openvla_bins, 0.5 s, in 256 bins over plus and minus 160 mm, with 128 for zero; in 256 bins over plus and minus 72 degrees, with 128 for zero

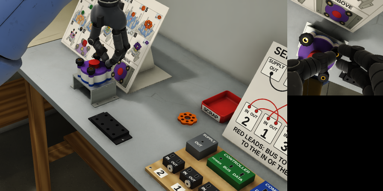R -108 -115 1399, -5 82 56, 87 31 -37, 0, tips 0 -9 173, 15 14 177, -15 12 177. Camera 832, 5 -82 -56

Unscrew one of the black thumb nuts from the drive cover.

128 129 126 132 53 76 0 128 128 128 128 128 128 128 128 128
